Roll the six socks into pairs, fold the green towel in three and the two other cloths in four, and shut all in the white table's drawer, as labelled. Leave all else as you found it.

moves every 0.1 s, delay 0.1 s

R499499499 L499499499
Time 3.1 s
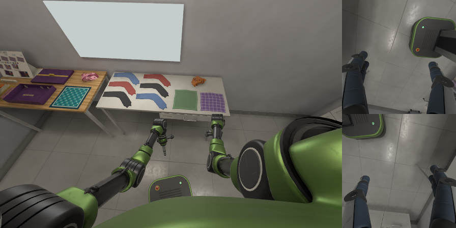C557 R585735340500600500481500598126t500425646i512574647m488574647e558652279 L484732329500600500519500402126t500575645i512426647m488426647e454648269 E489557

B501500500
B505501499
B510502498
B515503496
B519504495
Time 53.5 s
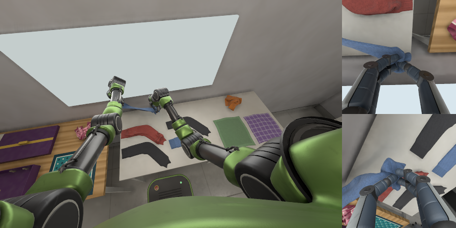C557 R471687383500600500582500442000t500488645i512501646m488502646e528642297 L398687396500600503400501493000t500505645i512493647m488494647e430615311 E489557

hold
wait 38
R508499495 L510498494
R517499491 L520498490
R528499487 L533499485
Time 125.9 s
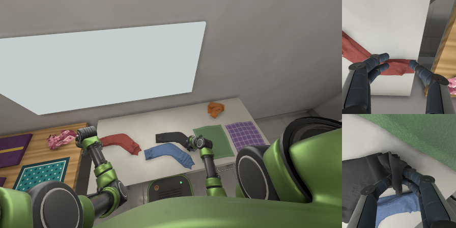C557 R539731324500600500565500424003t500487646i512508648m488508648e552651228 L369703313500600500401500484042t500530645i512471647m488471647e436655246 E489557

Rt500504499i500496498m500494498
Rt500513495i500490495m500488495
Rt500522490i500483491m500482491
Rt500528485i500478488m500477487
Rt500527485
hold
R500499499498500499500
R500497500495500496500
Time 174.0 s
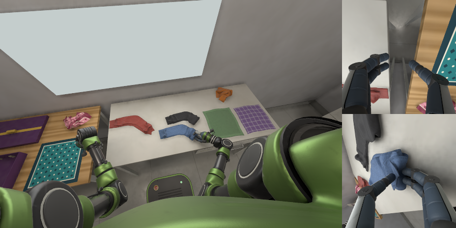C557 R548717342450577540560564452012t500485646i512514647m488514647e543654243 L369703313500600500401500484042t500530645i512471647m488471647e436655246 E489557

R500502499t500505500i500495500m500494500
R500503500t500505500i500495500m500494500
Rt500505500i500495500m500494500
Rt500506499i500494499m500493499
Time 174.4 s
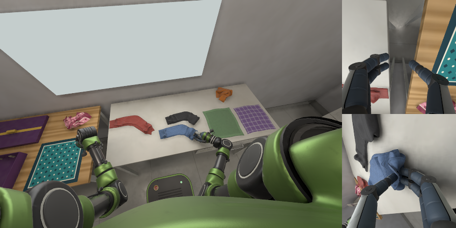C557 R548718342450577540560564452003t500489646i512510647m488509648e543654244 L369703313500600500401500484042t500530645i512471647m488471647e436655246 E489557

R501500499t500505499i500493499m500492499
Rt500502499i500493499m500492499
Ri500492499
Rt500509496i500494497m500492496
Rt500519491i500487493m500486492
Rt500528485i500481489m500480488
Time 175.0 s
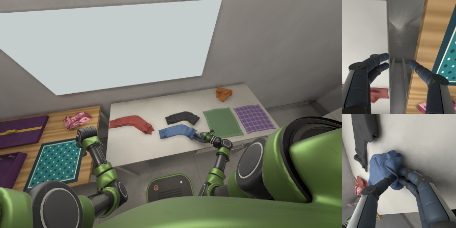C557 R548718342450577540560564452000t500489647i512506647m488505648e544654244 L369703313500600500401500484042t500530645i512471647m488471647e436655246 E489557

Rt500530483i500479488m500478487
Ri500480489m500478488
Rt500528484
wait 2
R500497499497500497500
R499495500495500494500
R498492501491500489500
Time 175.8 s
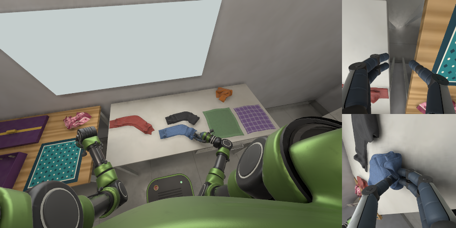C557 R548718342450577540560564452000t500490646i512505647m488505647e543654244 L369703313500600500401500484042t500530645i512471647m488471647e436655246 E489557

R497490501489500486500
R497489502488500484500
R496489502487500484500
R496490503487500484500
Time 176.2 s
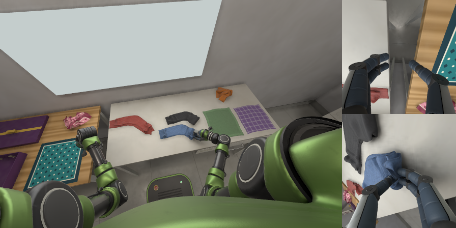C557 R548715342462587530568549446000t500491646i512505647m488505648e544654241 L369703313500600500401500484042t500530645i512471647m488471647e436655246 E489557

R496490503487500484500
R495491504488500484500
R494491505488500484500
R493492506488500484500
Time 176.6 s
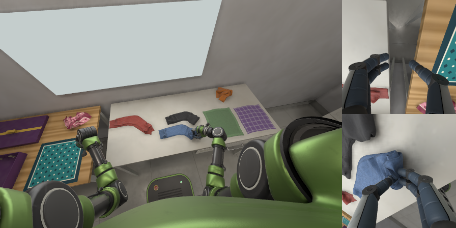C557 R546712343481597514576523440000t500491646i512505647m488505648e548654242 L369703313500600500401500484042t500530645i512471647m488471647e436655246 E489557

R492493506488500484500
R492495506487500484500
R491496507487501484500
R491497507487501484500
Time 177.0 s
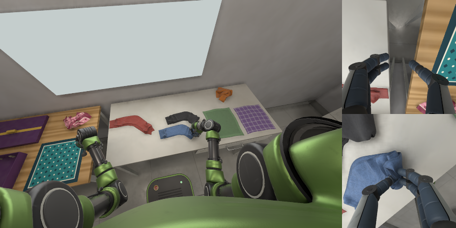C557 R544711345498600502578503438000t500491646i512505647m488505648e551655247 L369703313500600500401500484042t500530645i512471647m488471647e436655246 E489557

R490499507487500484500
R490500507487500484500
R490501508487500484500
R489502508487500484500
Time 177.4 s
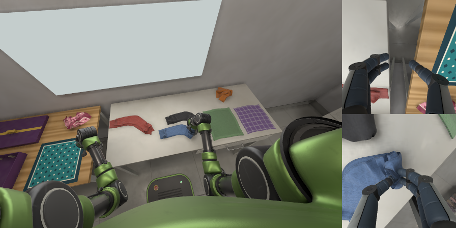C557 R542710347516598487577479439000t500491646i512505647m488505648e552655257 L369703313500600500401500484042t500530645i512471647m488471647e437655246 E489557

R489502509488500484500
R488504509488500484500
R488505509489500485500
R488508509490500487500
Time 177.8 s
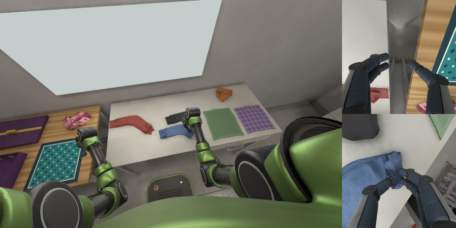C557 R539711350534590473570457444000t500492645i512505647m488505648e549654270 L369703313500600500401500484042t500530645i512471647m488471647e437655245 E489557

R489509508491500490500
R491508506494500493500
R494506504496500495500
hold
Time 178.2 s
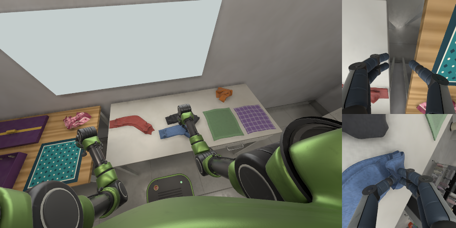C557 R535714352545581463564442449000t500492645i512505647m488505648e545652281 L369703313500600500401500484042t500530645i512471647m488471647e437655245 E489557

hold
hold
hold
hold
hold
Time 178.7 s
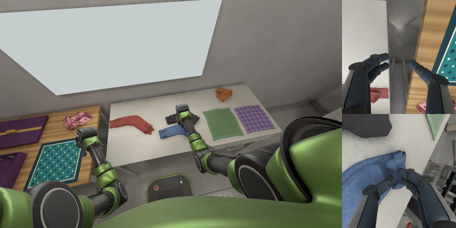C557 R534715353548579462562439450000t500492645i512505647m488505648e544651283 L369703313500600500401500484042t500530645i512471647m488471647e437655245 E489557

hold
Rt500522488i500483491m500481490
Rt500508495i500495496m500494495
Rt500494499i500508499m500508498
Rt500489501i500512500m500512499
Rt500487501i500512500m500513499
Rt500492501m500508500
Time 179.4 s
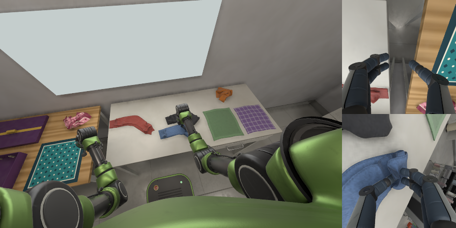C557 R534715353547580462562439450015t500483645i512515646m488515646e544651283 L369703313500600500401500484042t500530645i512471647m488471647e437655245 E489557

Rt500497500i500503500m500503500
hold
Rt500501500i500499500
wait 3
R498499501502500503500
R495499503505500507500
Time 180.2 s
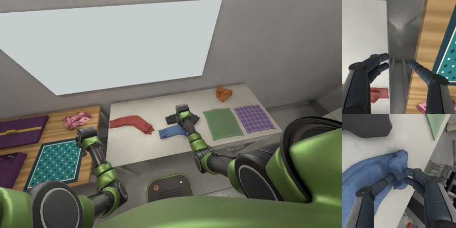C557 R534715353547580462562439450020t500481645i512518646m488518646e544651283 L369703313500600500401500484042t500530645i512471647m488471647e437655245 E489557

R492499506508500510500
R490499507510500512500
R489498509510500512500
R488497509509500512500
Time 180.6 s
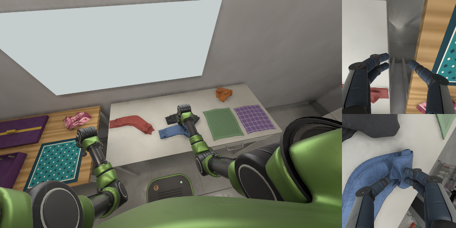C557 R531715355538587470568451446020t500481645i512518646m488518646e545652280 L369703313500600500401500484042t500530645i512471647m488471647e437655245 E489557

R489496509509500511500
R489494508508500510500
R492490507508500509500
R494486504507500508500
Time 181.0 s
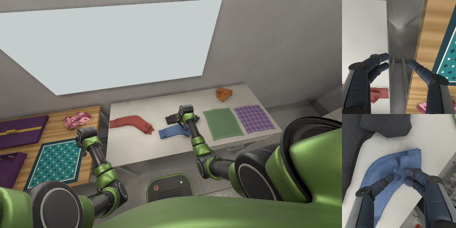C557 R527713359527594479573465441020t500481645i512518646m488518646e547653277 L369703313500600500401500484042t500530645i512471647m488471647e437655245 E489557

R498483501507500508500
R501483499507500509500
R505485495506500509500
R509487493506500509500
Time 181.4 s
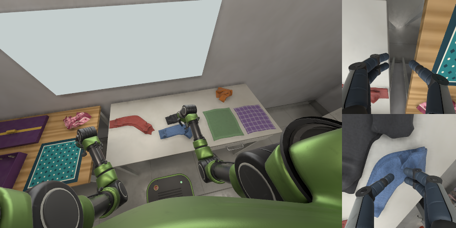C557 R526708359516598487576479439020t500481645i512518646m488518646e549654271 L369703313500600500401500484042t500530645i512471647m488471647e437655245 E489557

R512489490506500508500
R513490489506500507500
R514492488505500507500
R514493488505500507500
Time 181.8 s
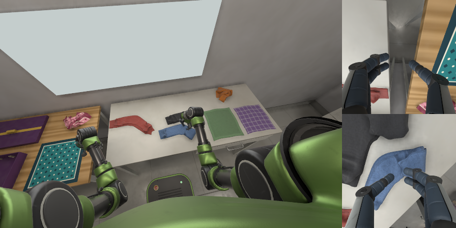C557 R530705356508600494578490438020t500481645i512518646m488518646e551655264 L369703313500600500401500484042t500530645i512471647m488471647e437655245 E489557

R515495489506500507500
R515497488506500507500
R515498488506500507500
R515500487506500508500
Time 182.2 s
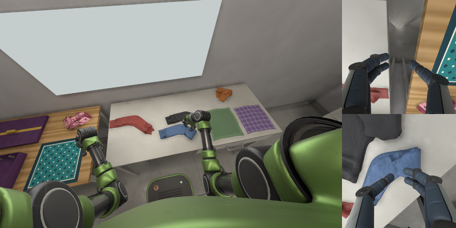C557 R534703353500600500578499438020t500481645i512518646m488518646e552655258 L369703313500600500401500484042t500530645i512471647m488471647e437655245 E489557

R515502487506500508500
R515503488507500508500
R514504488506500507500
R513505488506500507500
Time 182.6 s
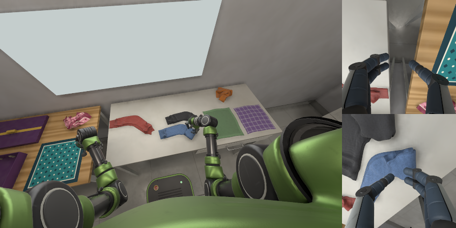C557 R539704349490599508578512438020t500481645i512518646m488518646e551655248 L369703313500600500401500484042t500530645i512471647m488471647e436655246 E489557

R511505490505500506500
R508504493
R505502496502500502500
hold
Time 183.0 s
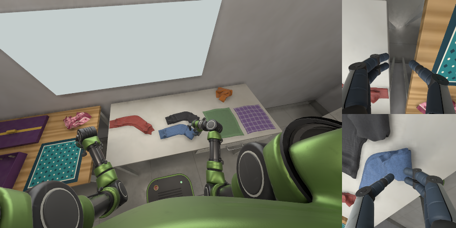C557 R541706347485598512577519439020t500481645i512518646m488518646e550654245 L369703313500600500401500484042t500530645i512471647m488471647e436655246 E489557

hold
hold
R501501499499499499500t500495500i500505500m500504500
R502503498497498497500t500490500i500510500m500510500
R503505498496497495500m500509500
